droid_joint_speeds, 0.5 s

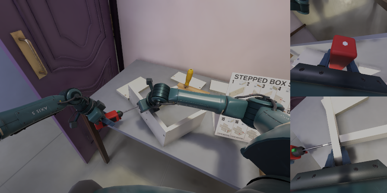R joints 48 47 -65 105 -142 67 49, 533 -203 89, 53 7 -85, 14 -99 0, 18. L joints 75 16 -96 64 -73 53 140, 533 -27 76, -3 -52 -85, 98 15 -13, 42. Torso joints 405. Base. Head -22 42. Camera 107 -31 580, 69 -28 -67, -37 -93 0

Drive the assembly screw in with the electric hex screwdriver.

[0.00, 0.00, 0.00, 0.00, 0.00, 0.00, 0.00, 1.00, 0.00, -0.01, 0.00, -0.01, 0.00, 0.00, 0.00, 0.71, 0.000, 0.000, 0.000, 0.000, 0.00, 0.00]
